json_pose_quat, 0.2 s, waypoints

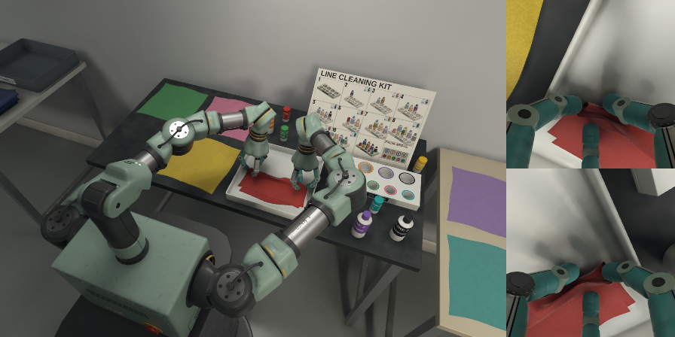R 555 -264 26, -17 -7 -98, -85 -49 18, 28, tips 0 -22 147, 19 11 147, -19 11 147. L 557 -71 27, -17 8 -98, 85 -49 -18, 26, tips 0 23 147, 16 -9 145, -19 -11 146. Base. Camera -173 -342 946, 61 22 -76, 35 -94 0
{"right": {"position": [0.555, -0.264, 0.026], "rotation": [0.073, 0.860, -0.502, -0.058], "gripper": 0.028, "thumb": [0.000, -0.022, 0.147], "index": [0.019, 0.011, 0.147], "middle": [-0.019, 0.011, 0.147]}, "left": {"position": [0.557, -0.071, 0.027], "rotation": [0.075, -0.862, -0.499, 0.054], "gripper": 0.026, "thumb": [0.000, 0.023, 0.147], "index": [0.016, -0.009, 0.145], "middle": [-0.019, -0.011, 0.146]}, "base": [0.000, 0.000, 0.000]}

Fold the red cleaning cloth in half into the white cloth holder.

{"right": {"position": [0.565, -0.264, 0.034], "middle": [-0.020, 0.012, 0.147]}, "left": {"position": [0.566, -0.070, 0.034], "rotation": [0.072, -0.862, -0.500, 0.051], "gripper": 0.029, "thumb": [0.000, 0.021, 0.147], "index": [0.021, -0.012, 0.147], "middle": [-0.019, -0.011, 0.147]}, "base": [0.000, -0.001, 0.000]}
